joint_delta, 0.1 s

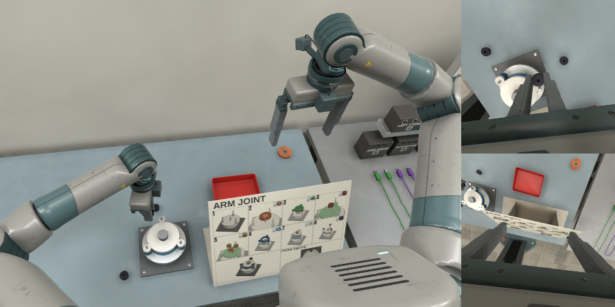R joints 101 39 -64 114 -67 115 -97, 487 -190 470, 0 0 -100, 0 -100 0, 128. L joints 68 40 -77 112 -105 95 142, 546 186 134, -1 0 -100, 95 -30 -1, 23. Torso joints 801. Base. Camera 59 170 1079, 54 -24 -80, -29 -95 9

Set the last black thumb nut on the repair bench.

L478507495388472449397477 B500500500
